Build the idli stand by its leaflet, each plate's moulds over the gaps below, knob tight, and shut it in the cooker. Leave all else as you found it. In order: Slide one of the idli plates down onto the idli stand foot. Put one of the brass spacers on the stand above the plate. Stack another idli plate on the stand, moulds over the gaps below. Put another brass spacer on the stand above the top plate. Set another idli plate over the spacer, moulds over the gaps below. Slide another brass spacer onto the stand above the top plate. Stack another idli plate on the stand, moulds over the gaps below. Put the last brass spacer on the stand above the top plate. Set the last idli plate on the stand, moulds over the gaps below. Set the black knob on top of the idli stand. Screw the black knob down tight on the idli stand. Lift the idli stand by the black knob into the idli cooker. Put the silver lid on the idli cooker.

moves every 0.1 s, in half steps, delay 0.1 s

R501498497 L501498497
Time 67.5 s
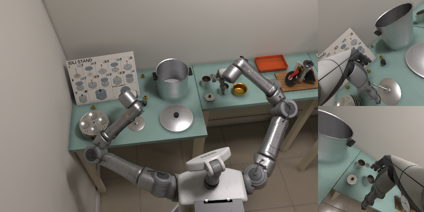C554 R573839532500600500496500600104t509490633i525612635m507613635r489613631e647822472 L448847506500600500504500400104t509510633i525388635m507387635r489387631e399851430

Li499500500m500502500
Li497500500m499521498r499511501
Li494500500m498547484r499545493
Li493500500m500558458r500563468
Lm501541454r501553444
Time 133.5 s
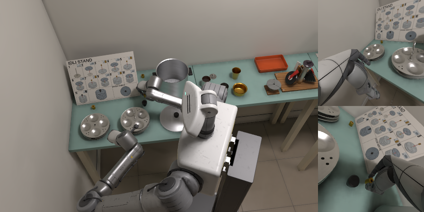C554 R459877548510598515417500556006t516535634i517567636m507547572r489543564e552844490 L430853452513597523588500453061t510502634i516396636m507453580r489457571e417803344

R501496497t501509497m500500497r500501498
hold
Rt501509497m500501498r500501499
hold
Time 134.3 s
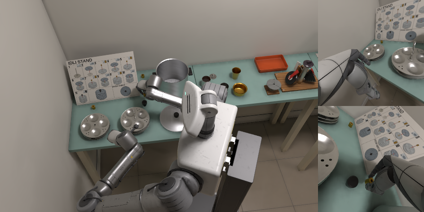C554 R458874547510598514417500555007t516535634i517567636m507548568r489546560e552844490 L430853452513597523588500453061t510502634i516396636m507453580r489457571e417803344

R488438448500492500500
R482432431500492500500
R477434418500490500500
R476438409500490500500
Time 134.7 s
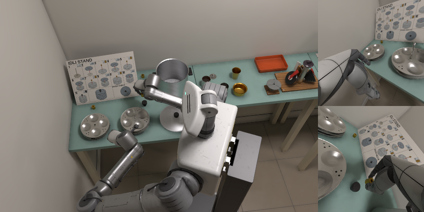C554 R455862535508598515414499550007t516535634i517567636m507548568r489546560e549845489 L430853452513597523588500453061t510502634i516396636m507453580r489457571e417803344

R476438409499490498500
R476436409499492498500
R476438411499492498500
R477442413500492500500
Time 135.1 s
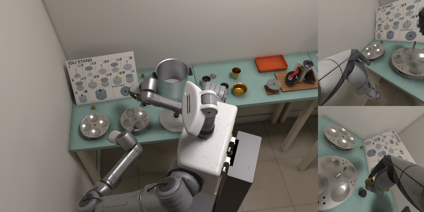C554 R450849517508598516411500545007t516535634i517567636m507548568r489546560e541846487 L430853452513597523588500453061t510502634i516396636m507453580r489457571e417803344

R477450418498492501500
R481468429497494499500
R485484443
R492496461499498498500
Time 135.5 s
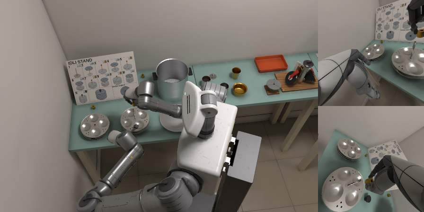C554 R446843504507598516409500541007t516535634i517567636m507548568r489546560e534846484 L430853452512597523588500453061t510502634i516396636m507453580r489457571e417803344

R496500478
R499502489
hold
hold
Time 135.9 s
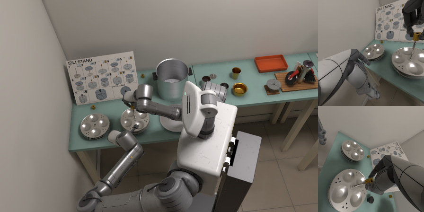C554 R445843500507598516409500541007t516535634i517567636m507548568r489546560e532847482 L430853452513597523588500453061t510502634i516396636m507453580r489457571e417803344

R501498497
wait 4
R502498499
hold
hold
R502498499
hold
hold
R501500497
R502504495
